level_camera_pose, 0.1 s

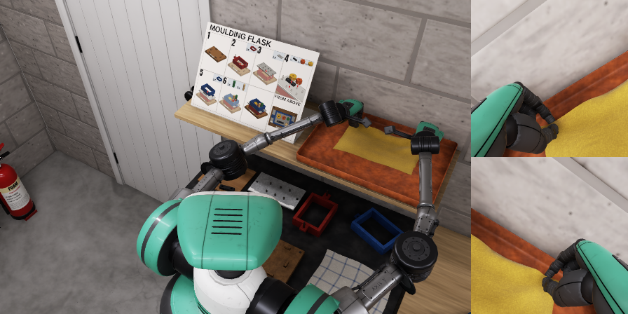R 528 990 1033, 8 93 35, 51 -34 79, 0, tips 16 50 121, 15 64 125, 6 45 63, -10 43 56, -22 42 51. L 362 990 1138, 28 93 22, -51 34 -79, 0, tips 16 -44 122, 16 -58 124, 7 -45 62, -10 -43 56, -22 -42 51. Base. Camera 2186, -3 70 71, 100 4 0
R632747508508593535551466579000t500500500i500500500m500500500r500500500l500500500 L590747535528593522449534421000t500500500i500500500m500500500r500500500l500500500 B500500500

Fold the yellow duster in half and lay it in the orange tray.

Rt500491501i500498498m500499504r500499503l501499502 L590747534t500505500i501500499m500502503r500501503l500500502
